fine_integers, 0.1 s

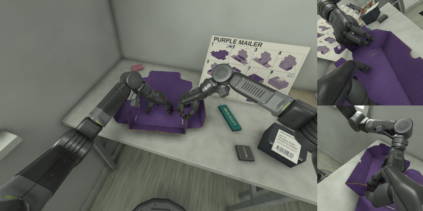R 471 -93 69, -30 6 -95, 10 99 3, 0, tips 15 39 123, 23 51 125, 5 51 124, -10 42 56, -22 42 51. L 535 26 16, 1 -3 -100, -8 100 -3, 96, tips 15 9 123, 24 -102 125, 6 -102 126, -10 -40 66, -21 -39 59. Base. Head 3 44. Camera 108 4 544, 67 4 -74, 5 -100 0
47144,-9319,6924,-1387,-28263,-629,0,1527,3886,12316,2298,5069,12508,524,5090,12430,-1049,4243,5580,-2213,4199,5097,53547,2588,1581,-1330,31255,-473,9600,1482,900,12324,2383,-10244,12544,597,-10248,12573,-966,-3997,6581,-2122,-3916,5926,0,0,0,524,7680

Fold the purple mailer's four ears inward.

48476,-9438,6316,-1354,-26672,-553,0,1955,6925,10737,1899,3481,11691,484,3665,11564,-1078,4269,5563,-2156,4162,5112,53373,2707,654,-1302,31376,-227,8130,1511,415,12430,2388,-10252,12562,655,-9842,12625,-971,-4008,6637,-2036,-3892,5855,-1,5,3,527,7679
